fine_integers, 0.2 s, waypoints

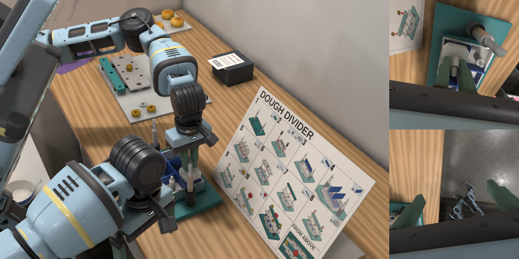R 468 -363 1058, 0 0 -100, -64 -77 0, 110. L 537 15 925, 0 1 -100, -86 -50 -1, 15. Base. Camera 577 -953 1789, -2 79 -61, 100 2 -1
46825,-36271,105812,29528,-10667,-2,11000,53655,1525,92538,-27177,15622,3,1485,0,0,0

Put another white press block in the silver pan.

46827,-36261,105832,29527,-10666,-4,11000,53655,1526,90938,-27181,15638,10,0,4,3,1
